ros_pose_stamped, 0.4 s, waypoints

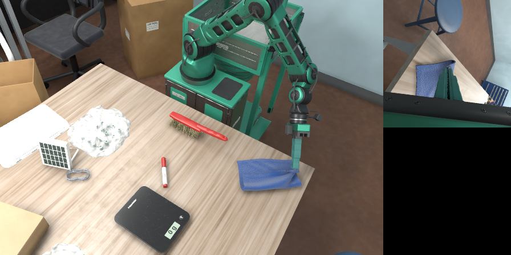R 524 566 48, 60 37 -71, 60 38 71, 2. Camera 1374 578 1046, -58 -34 -74, -55 84 5
pose: {position: {x: 0.5242, y: 0.5663, z: 0.0482}, orientation: {x: 0.448, y: 0.808, z: 0.333, w: 0.188}}
gripper: {position: 0.0019}

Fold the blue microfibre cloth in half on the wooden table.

pose: {position: {x: 0.5113, y: 0.5613, z: 0.0343}, orientation: {x: 0.423, y: 0.821, z: 0.339, w: 0.177}}
gripper: {position: 0.0000}
